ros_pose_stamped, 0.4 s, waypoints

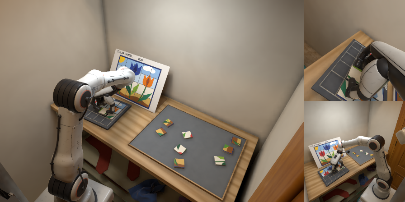R 521 157 38, -14 -1 -99, -2 100 -1, 24, tips 24 33 155, 24 95 157, 9 62 91, -14 59 81, -31 59 74. Base. Camera -213 -435 858, 73 28 -62, 39 -92 4
pose: {position: {x: 0.5214, y: 0.1571, z: 0.0378}, orientation: {x: 0.007, y: -0.998, z: 0.005, w: 0.070}}
gripper: {position: 0.0241}
thumb: {thumb_x: 0.0235, thumb_y: 0.0334, thumb_z: 0.1554}
index: {index_x: 0.0238, index_y: 0.0955, index_z: 0.1570}
middle: {middle_x: 0.0092, middle_y: 0.0622, middle_z: 0.0909}
ring: {ring_x: -0.0139, ring_y: 0.0586, ring_z: 0.0811}
little: {little_x: -0.0309, little_y: 0.0591, little_z: 0.0736}
base: {forward: 0.0000, left: 0.0000, turn_left: 0.000}

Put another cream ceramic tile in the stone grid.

pose: {position: {x: 0.5232, y: 0.1579, z: 0.0378}, orientation: {x: -0.052, y: -0.997, z: -0.003, w: 0.058}}
gripper: {position: 0.0100}
thumb: {thumb_x: 0.0239, thumb_y: 0.0399, thumb_z: 0.1538}
index: {index_x: 0.0250, index_y: 0.0878, index_z: 0.1540}
middle: {middle_x: 0.0092, middle_y: 0.0641, middle_z: 0.0889}
ring: {ring_x: -0.0148, ring_y: 0.0606, ring_z: 0.0791}
little: {little_x: -0.0305, little_y: 0.0591, little_z: 0.0732}
base: {forward: 0.0000, left: 0.0003, turn_left: 0.000}
